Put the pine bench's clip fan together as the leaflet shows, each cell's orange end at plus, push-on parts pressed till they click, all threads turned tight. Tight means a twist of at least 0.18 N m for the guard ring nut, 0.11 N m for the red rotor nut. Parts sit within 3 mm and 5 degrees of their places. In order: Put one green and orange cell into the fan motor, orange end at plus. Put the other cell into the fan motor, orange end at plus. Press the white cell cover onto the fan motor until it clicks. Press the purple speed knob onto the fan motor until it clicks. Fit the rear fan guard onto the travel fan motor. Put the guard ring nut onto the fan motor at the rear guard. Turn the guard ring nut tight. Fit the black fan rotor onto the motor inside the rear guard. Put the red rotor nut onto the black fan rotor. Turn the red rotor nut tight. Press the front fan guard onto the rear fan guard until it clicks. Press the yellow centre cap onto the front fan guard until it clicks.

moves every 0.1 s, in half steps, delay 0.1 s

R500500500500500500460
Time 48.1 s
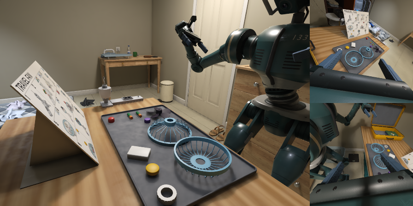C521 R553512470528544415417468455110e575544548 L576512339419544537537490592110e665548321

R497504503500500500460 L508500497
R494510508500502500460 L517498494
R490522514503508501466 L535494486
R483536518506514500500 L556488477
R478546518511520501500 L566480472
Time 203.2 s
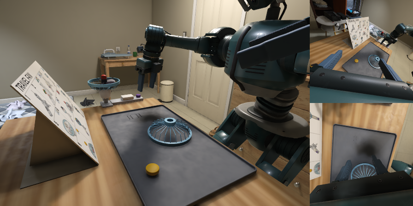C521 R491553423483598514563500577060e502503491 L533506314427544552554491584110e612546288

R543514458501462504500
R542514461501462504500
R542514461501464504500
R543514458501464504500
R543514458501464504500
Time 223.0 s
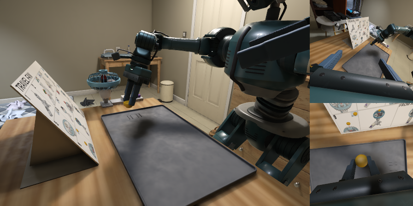C521 R475555394472594481447501585035e498506477 L533506314427544552554491584110e612546288

R454466597500524500500e522484573
R457468599500524500500e524486568
R455468599502524499500
R455470599502526499500
R454470597500526500500
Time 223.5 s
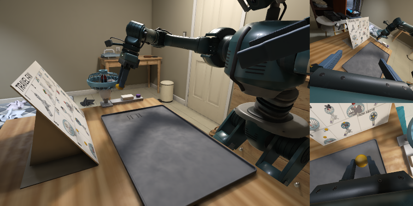C521 R463546421469594489467500594035e504503496 L533506314427544552554491584110e612546288

R455470599500524500500
R455470599500524500500
R455472599500526500500
R455474599502526499500
R453476600503524501500
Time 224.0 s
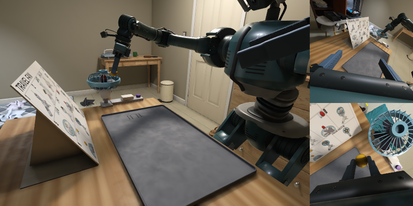C521 R451539448467594496490501599035e511502509 L533506314427544552554491584110e612546288

R455480599501522502500e518494523
R459484592500518500500e517492520
R466490576500514500500
R475498552
R485504530
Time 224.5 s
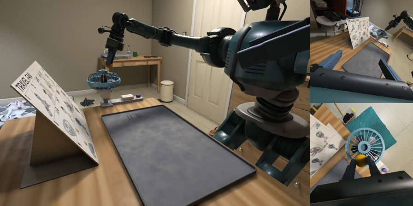C521 R440535471467594501507501600035e516501514 L533506314427544552554491584110e612546288

R494506513501502502500
hold
hold
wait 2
R500498500
R494500500
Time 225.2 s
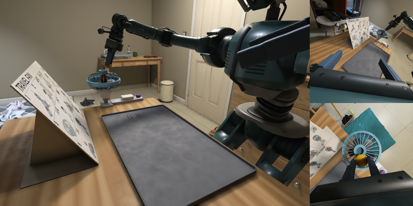C521 R439535474466594502507501600035e517502515 L533506314427544552554491584110e612546288

R484500501
R471504501
R463506502
R468512500
R483516499
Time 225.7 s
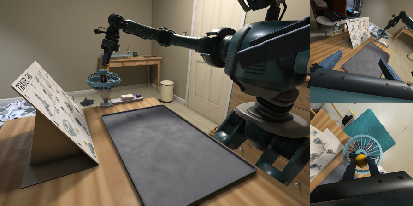C521 R434536474467594502507501600035e514502512 L533506314427544552554491584110e612546288

R496516501
R500512500
R500508500
hold
hold
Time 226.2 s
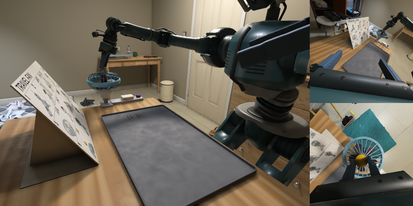C521 R431539474466594502507500600035e513503511 L533506314427544552554491584110e612546288

hold
R502504499
R502508499
R500510500
R500512500
R500516500
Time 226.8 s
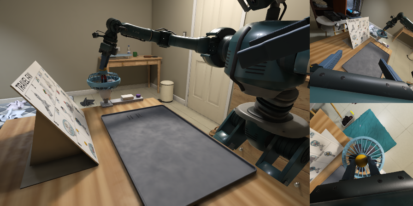C521 R432540474466594502507501600035e513503511 L533506314427544552554491584110e612546288

R500522500
R500526500
R500530500
R500534500
R500540500
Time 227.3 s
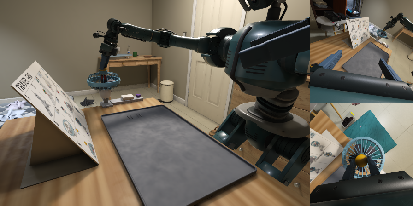C521 R432540474464593502507501600035e514504512 L534506314427544552554491584110e612546288

R500544500
R500550500
R500554500
R494506502499500498500
hold
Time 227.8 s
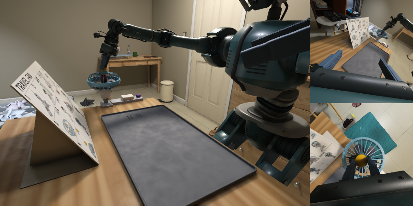C521 R432540474462593502508501600035e514504512 L534506314427544552554491584110e612546288

hold
hold
hold
hold
R496500499
R496496499
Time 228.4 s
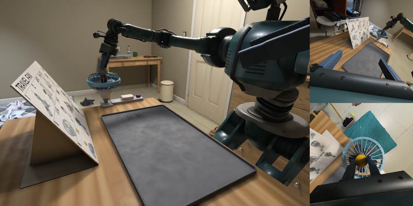C521 R431540474464593502507501600035e514504512 L533506314427544552554491584110e612546288

hold
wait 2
R494498500501500502514
hold
hold
R500500500
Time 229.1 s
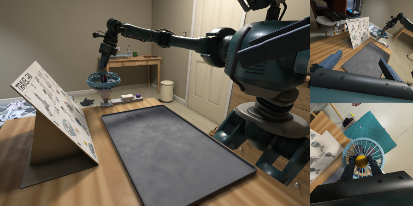C521 R431540474464593502507500600046e513504512 L533506314427544552554491584110e612546288

hold
hold
hold
R502492499
R504480501
R508462499
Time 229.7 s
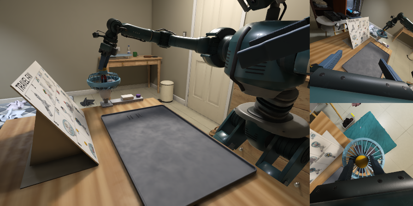C521 R431540474464593502507500600049e514503512 L533506314427544552554491584110e612546288

R516448499500500500532
R533436498
R549430496
R564436496
R573448497
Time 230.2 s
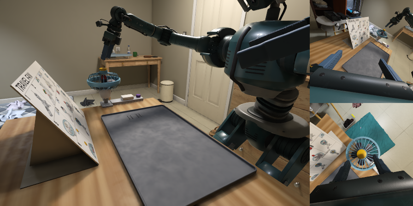C521 R438525474464593502507501600072e516500513 L533506314427544552554491584110e612546288

R570462496
R561474494
R543486496
R527494499
R513498500
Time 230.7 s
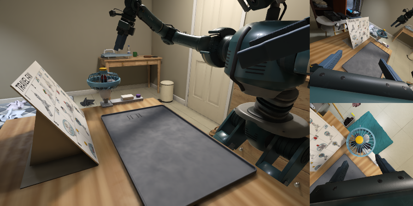C521 R454516473463593502507501600081e521499519 L533506314427544552554491584110e612546288

hold
hold
hold
hold
hold
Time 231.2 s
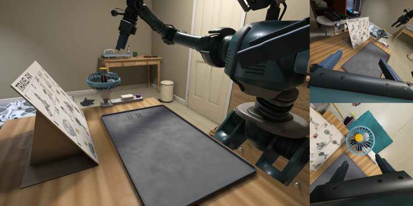C521 R456515473464593502507501600081e522499520 L533506314427544552554491584110e612546288

hold
hold
hold
hold
hold
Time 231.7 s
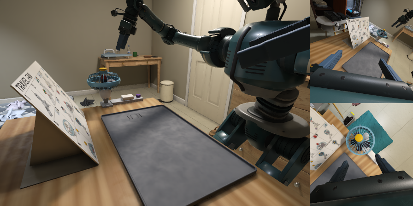C521 R456515473464593502507501600081e522499520 L533506314427544552554491584110e612546288

done
